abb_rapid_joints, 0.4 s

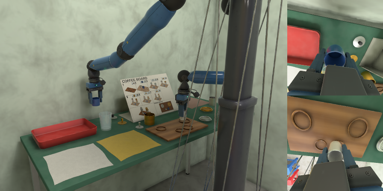R joints -46 -19 111 0 -92 28, 244 -48 100, 0 -1 -100, 32 -95 1, 40. L joints 9 46 32 0 -78 -10, 660 311 151, 0 0 -100, -1 -100 0, 55. Torso joints 842. Base. Camera -635 915 552, 77 -59 -26, -61 -79 -1
T_ROB_R: MoveAbsJ [-46.1,-19.2,110.8,-0.5,-91.8,27.6], vmax, fine, tool0;
T_ROB_R: g_MoveTo 40.4;
T_ROB_L: MoveAbsJ [9.5,45.6,32.2,0.2,-77.7,-10.0], vmax, fine, tool0;
T_ROB_L: g_MoveTo 55.4;
Set_torso [842.1];
Set_base [0.0,0.0,0.0];

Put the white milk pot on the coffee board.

T_ROB_R: MoveAbsJ [-57.6,-15.4,103.2,0.0,-87.8,38.1], vmax, fine, tool0;
T_ROB_R: g_MoveTo 34.5;
T_ROB_L: MoveAbsJ [9.5,45.5,32.4,0.2,-77.9,-10.0], vmax, fine, tool0;
T_ROB_L: g_MoveTo 49.6;
Set_base [0.1,0.1,0.0];
